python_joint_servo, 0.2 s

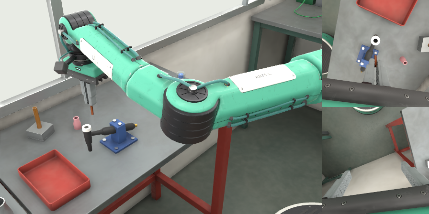R joints 113 16 -91 84 -69 97 -110, 578 2 311, 0 0 -100, 0 100 0, 110. L joints 101 87 -90 79 89 -101 -73, 474 717 184, 0 -1 -100, 91 41 0, 5. Torso joints 576. Camera -323 984 698, 71 -44 -55, -54 -84 -2
right.servo_j([1.969, 0.272, -1.588, 1.472, -1.197, 1.695, -1.922])
right.gripper.move(0.110)
left.servo_j([1.758, 1.512, -1.563, 1.380, 1.554, -1.762, -1.280])
left.gripper.move(0.005)
torso.move(0.576)

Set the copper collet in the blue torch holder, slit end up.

right.servo_j([1.968, 0.273, -1.588, 1.471, -1.198, 1.695, -1.923])
left.servo_j([1.741, 1.547, -1.559, 1.350, 1.538, -1.749, -1.347])
left.gripper.move(0.000)
